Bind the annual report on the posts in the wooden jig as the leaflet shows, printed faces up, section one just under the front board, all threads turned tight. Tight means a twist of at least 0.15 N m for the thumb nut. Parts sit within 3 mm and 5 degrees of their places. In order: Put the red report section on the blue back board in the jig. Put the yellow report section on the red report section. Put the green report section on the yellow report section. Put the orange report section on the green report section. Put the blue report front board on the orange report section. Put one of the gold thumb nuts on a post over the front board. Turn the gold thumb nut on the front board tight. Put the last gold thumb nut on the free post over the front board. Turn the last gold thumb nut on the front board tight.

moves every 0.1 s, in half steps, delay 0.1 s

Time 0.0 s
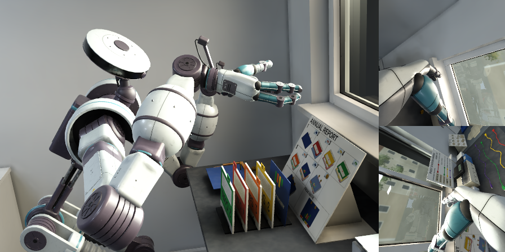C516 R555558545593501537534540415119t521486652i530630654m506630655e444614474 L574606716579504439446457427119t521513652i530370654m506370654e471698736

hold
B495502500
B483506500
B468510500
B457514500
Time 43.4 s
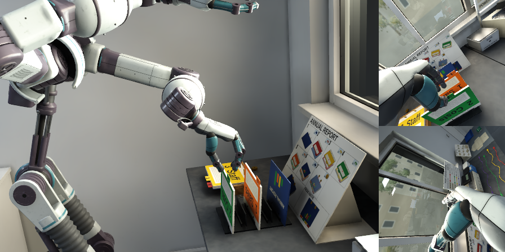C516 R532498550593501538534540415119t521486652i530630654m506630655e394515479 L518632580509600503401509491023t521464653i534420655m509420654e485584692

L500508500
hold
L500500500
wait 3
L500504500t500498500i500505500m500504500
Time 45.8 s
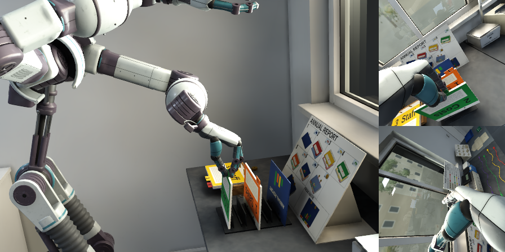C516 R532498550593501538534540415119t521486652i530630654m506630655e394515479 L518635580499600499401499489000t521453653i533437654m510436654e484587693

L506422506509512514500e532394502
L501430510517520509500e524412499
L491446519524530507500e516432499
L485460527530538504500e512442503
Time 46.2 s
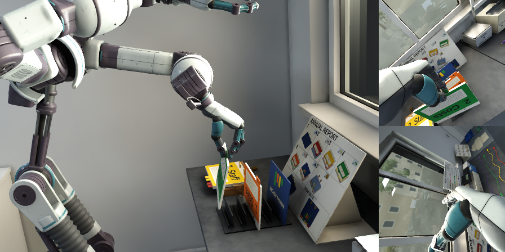C516 R532498550593501538534540415119t521486652i530630654m506630655e394515479 L518620582491599509400491500000t521453653i533437654m508435654e490568693

L478468537534542502500e509442512
L471474548534544502500e507446520
L463478560534544504500e508450530
L458486568536544504500e506454536
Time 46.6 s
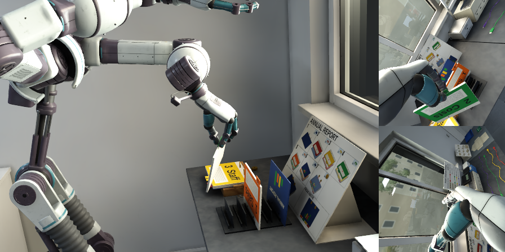C516 R532498550593501538534540415119t521486652i530630654m506630655e394515479 L513613592498594535405487529000t521453653i533437654m508435654e492555696

L456494575536544504500e504456540
L454500577536544504500e500458540
L454510577536544504500e500466538
L456514577536542504500e498466534
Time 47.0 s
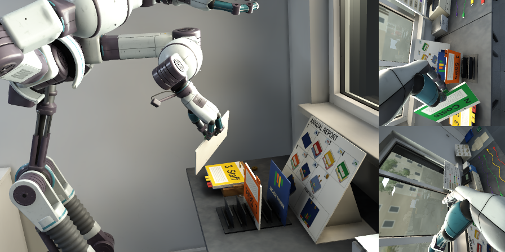C516 R532498550593501538534540415119t521486652i530630654m506630655e394515479 L504612610512581557420474554000t521453653i533437654m508435654e493546705

L458524572536542504500e498470528
L462526570536544504500
L464534566538544504500
L467534562538544504500
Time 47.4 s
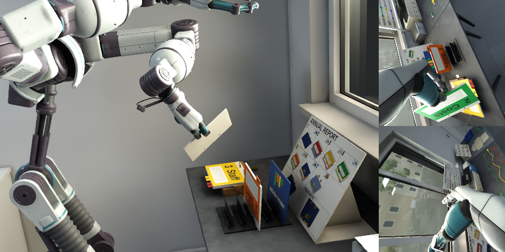C516 R532498550593501538534540415119t521486652i530630654m506630655e394515479 L496617626532565569441456568000t521453653i533437654m508435654e492539712

L469536558536544504500
L473538556536544502500e499498510
L475540551536544502500e500498504
L475542549536544504500e500490496
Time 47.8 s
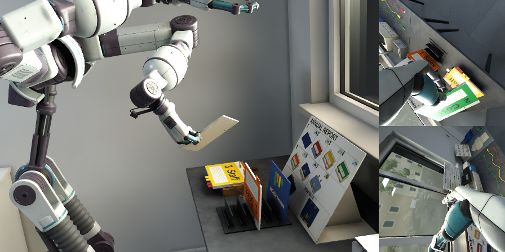C516 R532498550593501538534540415119t521486652i530630654m506630655e394515479 L491624639556546569466436569000t521453653i533437654m508435654e492536715

L479542547536542504500e502482492
L483542545534542504500e500506500
L484544543536544502500e499550526
L486544543536546502500e495578546
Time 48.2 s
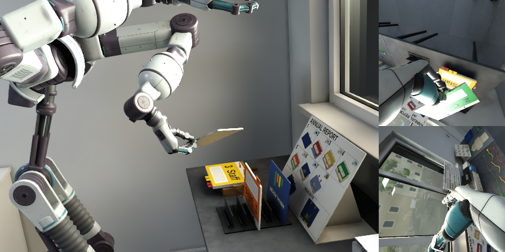C516 R532498550593501538534541415119t521486652i530630654m506630655e394515479 L488633648577530557489419557000t521453653i533437654m508435654e492535715

L488546543536546502500i498511496e489582555
L486546541536546502500e485578557
L488544537538546502500e483564553
L490546535538546502500e488532533
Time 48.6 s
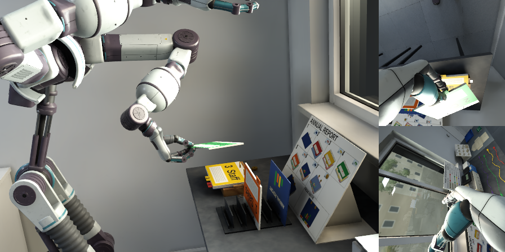C516 R532498551593501538534540415119t521486652i530630654m506630655e394515479 L486642656592519533507406534000t521453653i534438655m508435654e490552726

L496546532534542502500e490522529
L499544526528534500500e484534539
L503540520518524501500e480546543
L507532514510514499500e480542537
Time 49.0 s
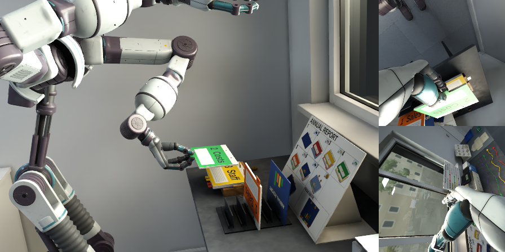C516 R532498550593501538534540415119t521486652i530630654m506630655e394515479 L485652661598515509515401507000t521453653i534438655m508435654e487560734

L504526506506506500500e484540529
L504512500502502500500e487528519
Le493516510
L500502500
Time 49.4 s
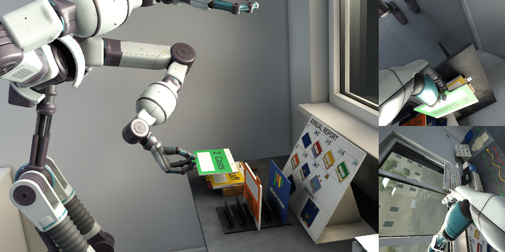C516 R532498551593501538534540415119t521486652i530630654m506630655e394515479 L486656662599516505515401503000t521453653i534438655m508435654e483567741

hold
L500500500
hold
L500500500500500498500
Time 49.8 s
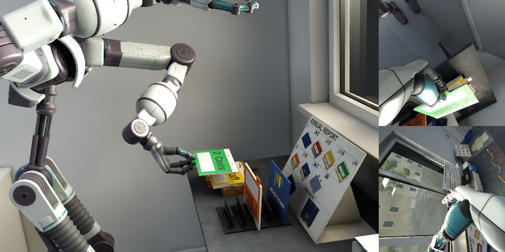C516 R532498550593501538534540415119t521486652i530630654m506630655e394515479 L486656662599516505515401503000t521453653i534438655m508435654e483568742

hold
Lt504474489i496511495
hold
L506500500496500500500e491504517
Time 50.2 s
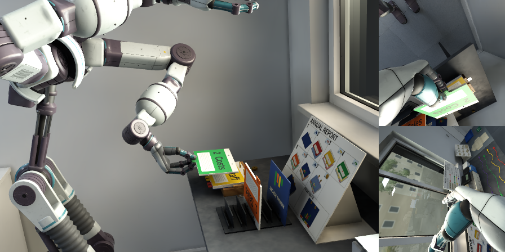C516 R532498550593501538534540415119t521486652i530630654m506630655e394515479 L486657662599515505515401503000t521453653i533438655m508435654e483568741

L514502501492498502500e482510535
L526506505490498505500e475514549
L532510504488498505500e477508549
L536508506490498503500e486494535
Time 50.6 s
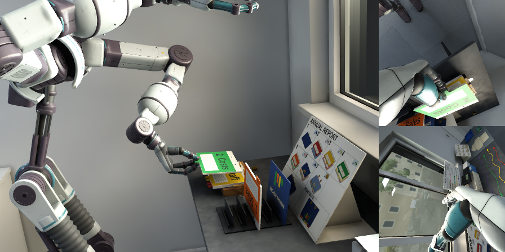C516 R532498550593501538534540415119t521486652i530630654m506630655e394515479 L490658663598518506518402509000t521453653i533437655m508435654e480570748

L534508504494500502500
L524508501
L516504501
hold
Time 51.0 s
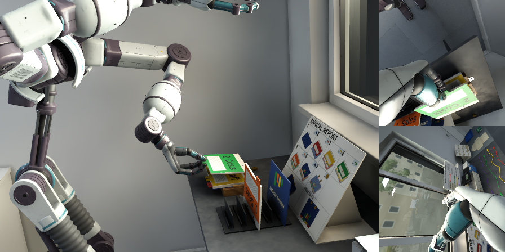C516 R532498550593501538534540415119t521486652i530630654m506630655e394515479 L497660663598520506519403513000t521453653i533437655m508435654e478569752

L502498502
hold
hold
hold
hold
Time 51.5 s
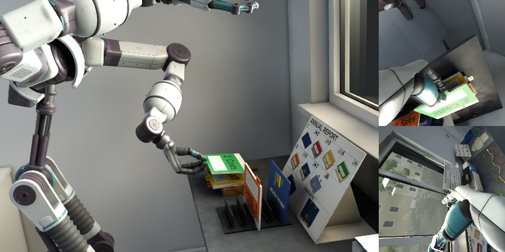C516 R532498550593501538534540415119t521486652i530630654m506630655e394515479 L497660664598520505519403513000t521453653i533437655m508435654e478568753

hold
L500504500
L500508500502502500500
L500510502
L502510500
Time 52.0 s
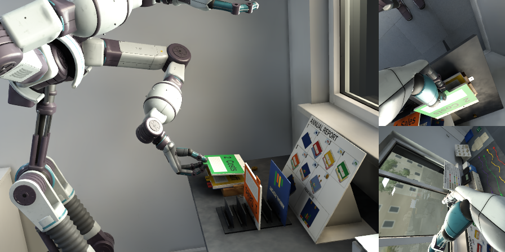C516 R532498550593501538534540415119t521486652i530630654m506630655e394515479 L497661664598520505520403512000t521453653i533437655m508435654e478569753

L500512500e494516504
L500512500e489524511
L498514500500500502500e485528515
L500514500e487524515
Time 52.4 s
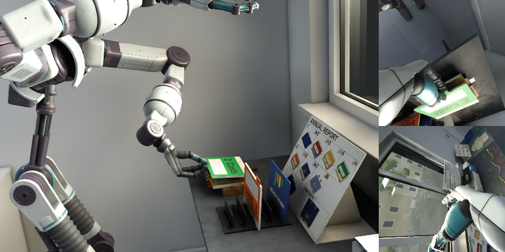C516 R532498550593501538534540415119t521486652i530630654m506630655e394515479 L498664664598521505520403511000t521453653i533437655m508435654e476572753

L500512500498502502500e491514511
Le496504506
L500500500500500500500
hold
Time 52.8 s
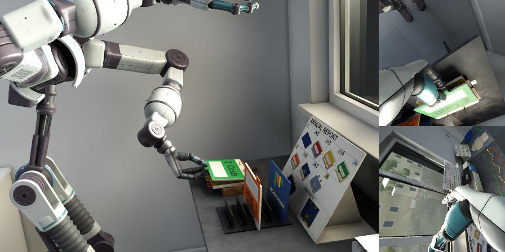C516 R532498550593501538534540415119t521486652i530630654m506630655e394515479 L498666664597523504522403512000t521453653i533437655m508435654e475575756

hold
L500500500500500500500t502487496i499506498m500505498
Lt500499500i500501500m500501500
Lt500501500i500499500m500499500
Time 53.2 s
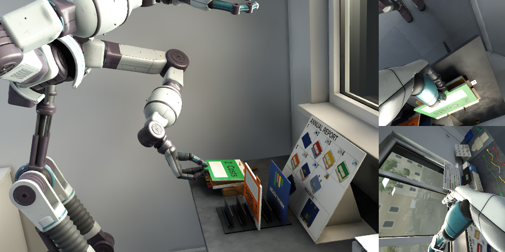C516 R532498550593501538534540415119t521486652i530630654m506630655e394515479 L498666664597523505522403512000t521453653i533437655m509434654e475575755

hold
Lt500500499i500499499m500499499
Lt500500499i500499500m500499500
Lt500504500i500495500m500495500
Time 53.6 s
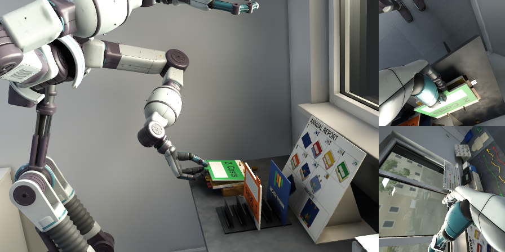C516 R532498550593501538534540415119t521486652i530630654m506630655e394515479 L498666664597523505522403512001t521455653i533435655m508433654e475575755

Lt501508500i500488500m500490500
Lt501509501i501484500m500488500
Lt501506500i500483499m500492500
Lt500501500i500494500
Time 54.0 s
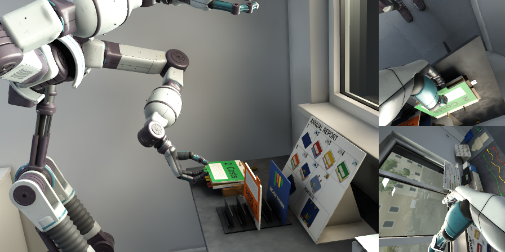C516 R532498550593501538534540415119t521486652i530630654m506630655e394515479 L498666664597523505522403512021t521463653i533422654m509421654e475575755

Lm501499500
Li500503501m501500500
L498500500i500503500m501501500
L496500500i501503500
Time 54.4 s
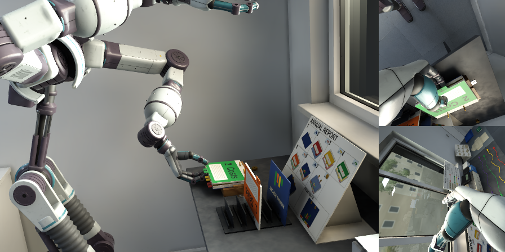C516 R532498550593501538534540415119t521486652i530630654m506630655e394515479 L498666664597523505522403512024t521463653i533419655m510418655e475575755

L492500498m500502499
L488500499i500501500m499503499
L482498499
L476494497
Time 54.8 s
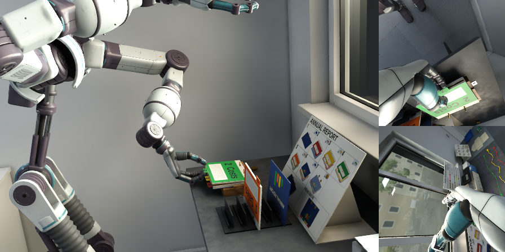C516 R532498550593501538534540415119t521486652i530630654m506630655e394515479 L496666663597523505522403512022t521463653i534421655m509420654e474576755

L470490496498498500500m500502500
L465484490494492500500m500501500
L465476484488484501500
L470468474478474499500m500499500
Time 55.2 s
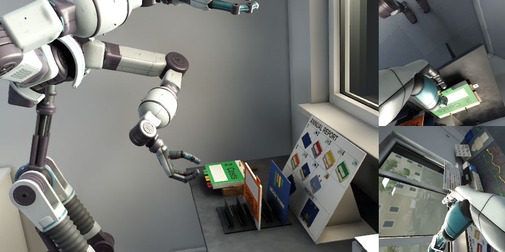C516 R532498550593501538534540415119t521486652i530630654m506630655e394515479 L489663662597523508522404516021t521463653i533421655m509422654e474578755

L478462465468464498500
L486458459464458498500
L493456454462454498500e494546470
L499456452462454496500e496544464
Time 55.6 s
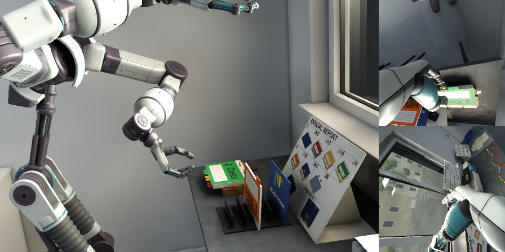C516 R532498550593501538534540415119t521486652i530630654m506630655e394515479 L484654655592528528514411543022t521463653i533421655m509421654e472587752

L505454448460454496500e496546460
L513454445460454496500e496544456
L519452443460454496500
L525452441462454496500
